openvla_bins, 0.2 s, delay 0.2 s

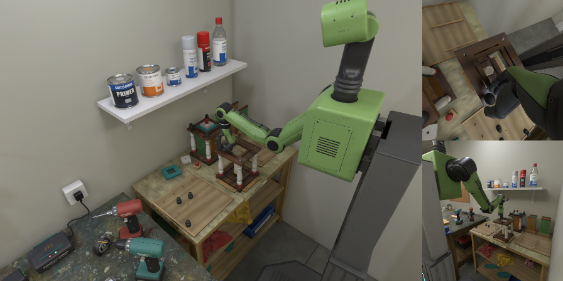R 52 27 1380, -51 59 62, 81 58 11, 38, tips 15 21 124, 24 74 125, 7 73 125, -10 41 65. Base. Camera 1067, -5 -81 -58

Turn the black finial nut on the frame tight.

128 127 129 125 59 76 100 128 128 128 128 128 128 128 128 128 128 128 128 128 128 128
